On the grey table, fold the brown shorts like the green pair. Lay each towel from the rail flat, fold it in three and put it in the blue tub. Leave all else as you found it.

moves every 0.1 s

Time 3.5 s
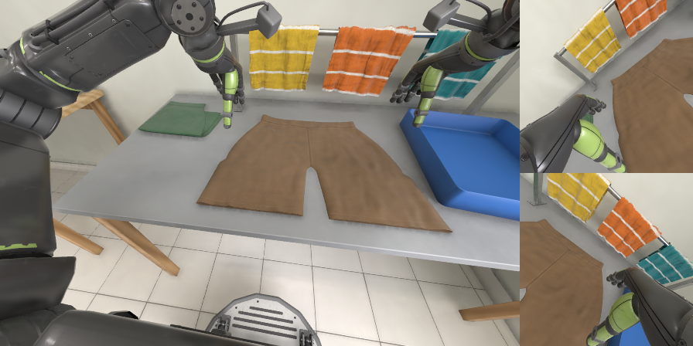C546 R585549346501600501516499599096t515488623i521606624m504606625r487607622l472604602e613550274 L483550348500600500485500401096t515512623i521394624m504394625r487393622l472396602e408530309 E508546

R499499499 L499499499
E510496
E536487
E567475
E589467
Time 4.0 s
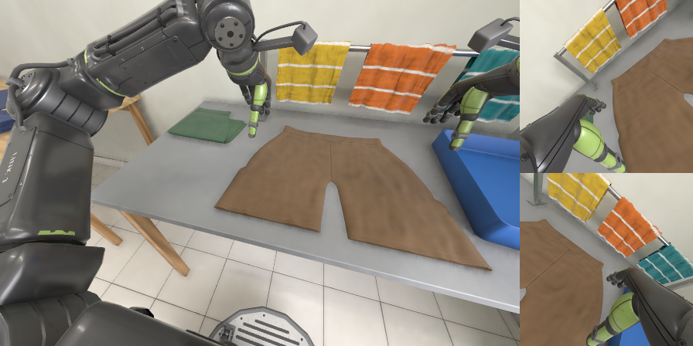C543 R604551328501600500533499594096t515488623i521606624m504606625r487607622l472604602e619551253 L504551348500600500468500405096t515512623i521394624m504394625r487393622l472396602e424531323 E518542

E592466
E573473
hold
hold
hold
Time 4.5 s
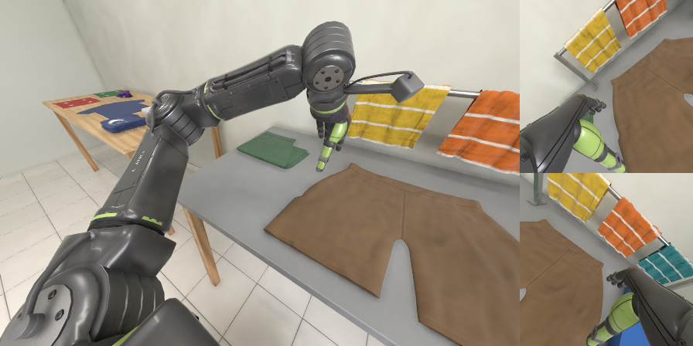C536 R629553291501600500560499580096t515488623i521606624m504606625r487607622l472604602e621554214 L539554339501600500441500419096t515512623i521394624m504394625r487393622l472396602e455533339 E536536

hold
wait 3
E494501
E475501
E445502
E412503
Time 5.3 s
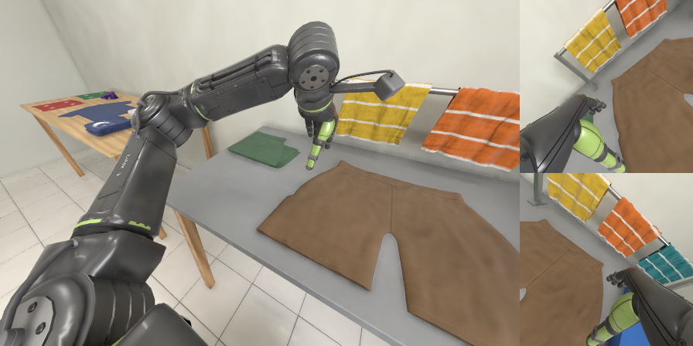C536 R622553303501600500552499585096t515488623i521606624m504606625r487607622l472604602e622554225 L529554343500600500448500414096t515512623i521394624m504394625r487393622l472396602e445533335 E531536

E383504
E364504
E356504
E361504
L500499499 E377504
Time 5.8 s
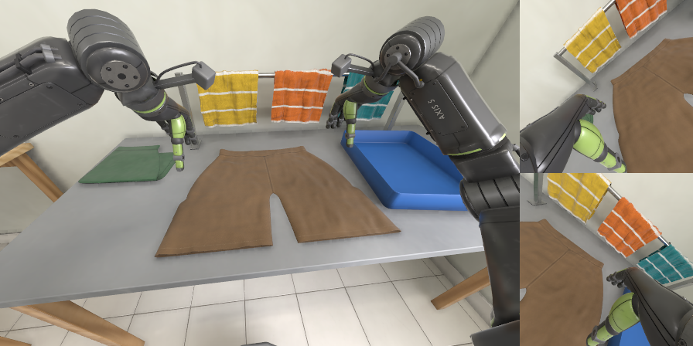C538 R544553366500600501484499599096t515488623i521606624m504606625r487607622l472604602e593553307 L446553336500600500516500401096t515512623i521394624m504394625r487393622l472396602e388533276 E490537

E404503
E438502
hold
hold
hold
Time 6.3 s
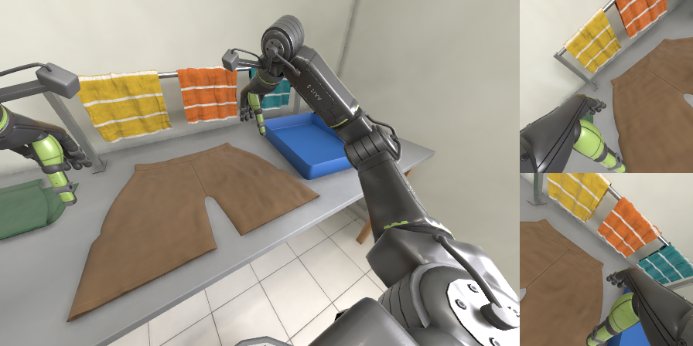C538 R493552374500600501452499588096t515488623i521606624m504606625r487607622l472604602e560553335 L413553313500600500549500413096t515512623i521394624m504394625r487393622l472396602e378533236 E470538

hold
hold
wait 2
R500496499 L500496499
R500490499e500492500 L500491499e500492500
R500483499e500484500 L500484499e500484500
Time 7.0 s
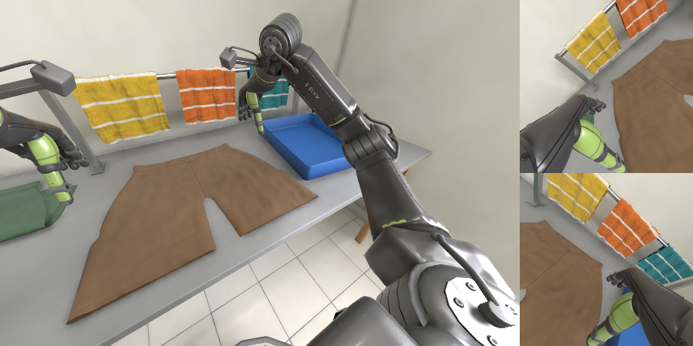C538 R493552374500600501451499587096t515488623i521606624m504606625r487607622l472604602e560554336 L412553313500600500549500413096t515512623i521394624m504394625r487393622l472396602e378533236 E470538

R500477499e500479500 L500477499e500480500
R501475499e498478500 L500475498e501479501
R500477499e499480500 L500477498e500480500
R500478499e499480500 L500478499e500480500
R500479499e500480500 L500479499e500480500
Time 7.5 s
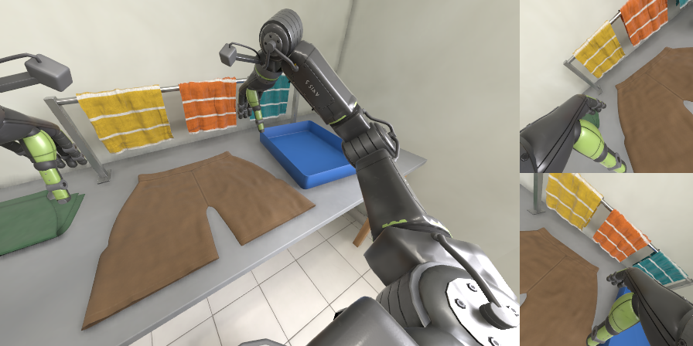C538 R493550374500600501451499587096t515488623i521606624m504606625r487607622l472604602e559553336 L412551313500600501549500413096t515512623i521394624m504394625r487393622l472396602e378533236 E470538

R500480498e500481500 L500480499e500481500
R500481498e500482500 L500481499e500482500
R501481499e500483500 L500482499e500483500
R501482499e500484500 L500483499e500484500
R500483499e500484500 L500483498e500484500
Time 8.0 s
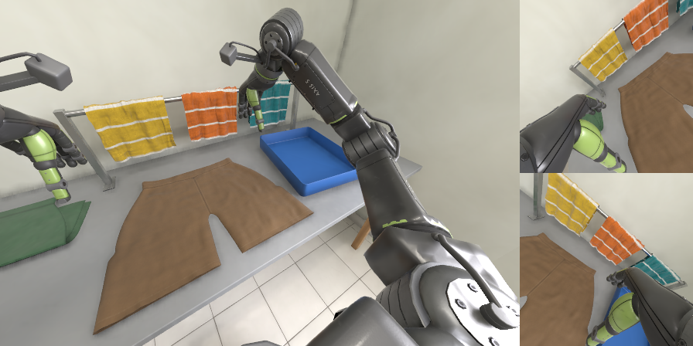C538 R493550374500600501451500587096t515488623i521606624m504606625r487607622l472604602e559552336 L412551313500600500549500413096t515512623i521394624m504394625r487393622l472396602e378532236 E470538

R500483499e500484500 L500483498e499484500
R500485499e501485500 L500485499e499484500
R500491498e502489500 L500491499e499488500
hold
hold
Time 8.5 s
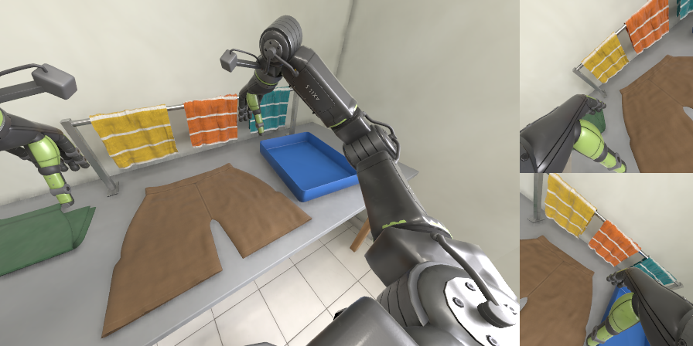C538 R493553374500600501451500587096t515488623i521606624m504606625r487607622l472604602e560553336 L412553312500600500549500413096t515512623i521394624m504394625r487393622l472396602e378532236 E470538

R500498499
hold
hold
E508505
E532519
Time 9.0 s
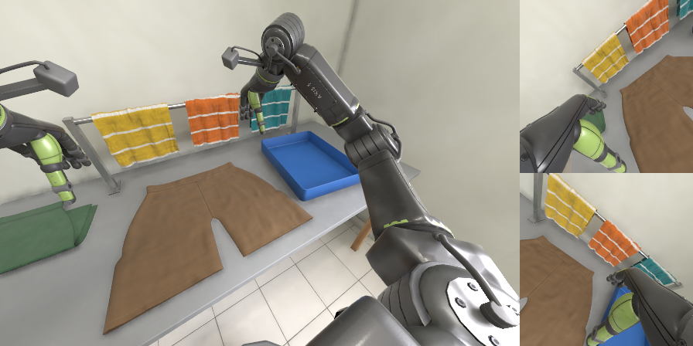C539 R496552374500600501453499588096t515488623i521606624m504606625r487607622l472604602e562552334 L414553314500600500548500412096t515512623i521394624m504394625r487393622l472396602e378532238 E471539

E564538
E595556
E612567
E613568
E595557
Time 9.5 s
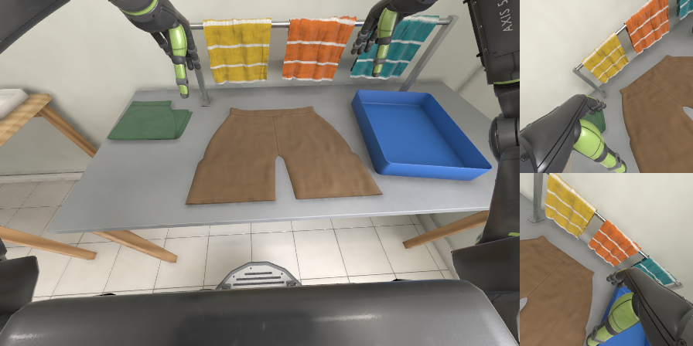C557 R569545359500600501503499600096t515488623i521606624m504606625r487607622l472604602e607546291 L468546347500600500498500400096t515512623i521394624m504394625r487393622l472396602e399526299 E501557

E562537
hold
hold
hold
hold
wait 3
